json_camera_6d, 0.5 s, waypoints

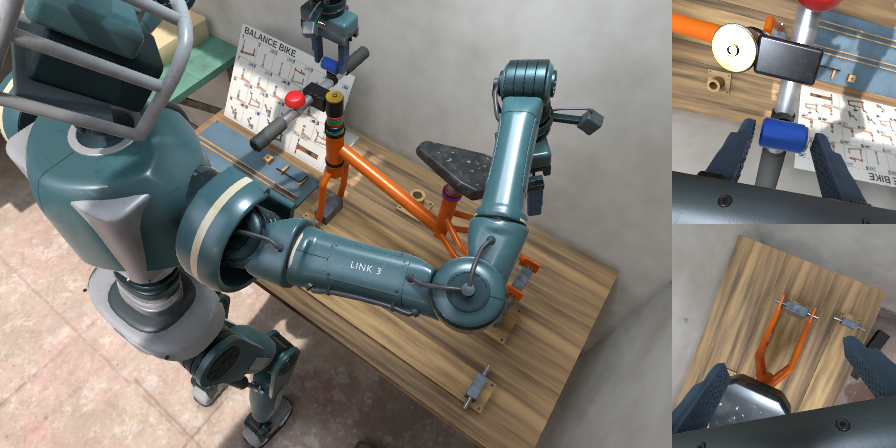R 322 -73 807, 31 56 77, -4 82 -58, 110. L -11 -348 1027, 3 54 84, -80 -49 34, 54. Base. Camera 1106, 0 -57 -82
{"right": {"position": [0.322, -0.073, 0.807], "rotation": [0.951, -0.147, -0.273, -0.040, 0.816, -0.577], "gripper": 0.110}, "left": {"position": [-0.011, -0.348, 1.027], "rotation": [-0.600, 0.682, -0.418, -0.799, -0.495, 0.341], "gripper": 0.054}, "base": [0.000, 0.000, 0.000]}

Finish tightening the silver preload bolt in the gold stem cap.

{"right": {"position": [0.322, -0.073, 0.807], "rotation": [0.951, -0.147, -0.273, -0.040, 0.816, -0.577], "gripper": 0.110}, "left": {"position": [-0.089, -0.384, 0.995], "rotation": [-0.600, 0.682, -0.417, -0.799, -0.495, 0.341], "gripper": 0.054}, "base": [0.000, 0.000, 0.000]}
